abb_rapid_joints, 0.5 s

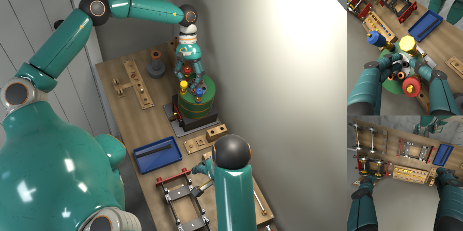R joints 126 98 -73 120 128 -109 -34, 295 -302 405, 1 -1 -100, 0 100 -1, 126, tips 0 -75 146, 12 74 147, -12 74 147. L joints 116 44 -119 62 -13 75 132, 527 82 213, -31 -52 -80, -51 80 -33, 16, tips 0 17 146, 12 -16 147, -12 -16 147. Torso joints 473. Base. Camera 30 -445 1277, 31 38 -87, 80 -61 2
T_ROB_R: MoveAbsJ [125.7,98.2,-73.3,120.5,128.4,-108.9,-33.8], vmax, fine, tool0;
T_ROB_R: g_MoveTo 126.1;
T_ROB_R: Set_thumb [0.0,-74.9,145.6];
T_ROB_R: Set_index [11.5,73.7,146.7];
T_ROB_R: Set_middle [-11.5,73.7,146.7];
T_ROB_L: MoveAbsJ [116.1,44.1,-119.4,62.0,-12.8,75.3,132.4], vmax, fine, tool0;
T_ROB_L: g_MoveTo 16.5;
T_ROB_L: Set_thumb [0.0,17.3,145.5];
T_ROB_L: Set_index [11.5,-16.2,147.1];
T_ROB_L: Set_middle [-11.5,-16.3,147.0];
Set_torso [472.7];
Set_base [0.0,0.0,0.0];

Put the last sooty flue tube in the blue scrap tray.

T_ROB_R: Set_index [11.5,73.6,146.8];
T_ROB_R: Set_middle [-11.5,73.6,146.8];
T_ROB_L: MoveAbsJ [116.2,44.3,-119.4,62.5,-12.9,75.1,132.4], vmax, fine, tool0;
T_ROB_L: g_MoveTo 0.0;
T_ROB_L: Set_thumb [0.0,10.4,145.6];
T_ROB_L: Set_index [11.5,-10.5,147.0];
T_ROB_L: Set_middle [-11.5,-11.0,146.7];
